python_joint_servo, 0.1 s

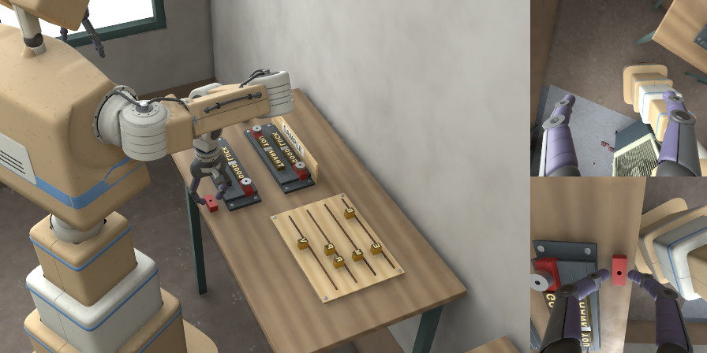R joints 86 24 -118 117 -64 -17 29, 281 -195 23, 0 0 -100, -87 48 0, 27, tips 0 -22 146, 0 22 146. L joints 135 41 -122 117 -74 28 -109, 347 299 275, 0 0 -100, 0 -100 0, 126, tips 0 75 146, 0 -74 147. Torso joints 547. Base. Camera -629 -1043 1239, 59 44 -68, 59 -81 0
right.servo_j([1.503, 0.410, -2.067, 2.036, -1.121, -0.295, 0.512])
right.gripper.move(0.027)
right.move_thumb(0.000, -0.022, 0.146)
right.move_index(0.000, 0.022, 0.146)
left.servo_j([2.360, 0.712, -2.130, 2.049, -1.299, 0.495, -1.900])
left.gripper.move(0.126)
left.move_thumb(0.000, 0.075, 0.146)
left.move_index(0.000, -0.074, 0.147)
torso.move(0.547)
base.move(0.000, 0.000, 0.000)

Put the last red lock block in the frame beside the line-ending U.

right.servo_j([1.492, 0.406, -2.071, 2.025, -1.115, -0.303, 0.500])
right.gripper.move(0.028)
